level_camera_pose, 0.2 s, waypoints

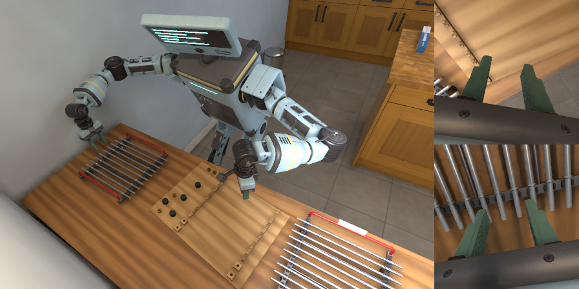R -664 839 868, 12 99 -7, -54 0 -84, 46. L 42 769 507, 0 100 1, -15 -1 99, 38. Base. Camera 1754, -5 71 70, 100 8 0
R334710467512599493446500416046 L511692377500600501485499599038 B500500500

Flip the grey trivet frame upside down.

R330720470511599493446500416046 L510692377
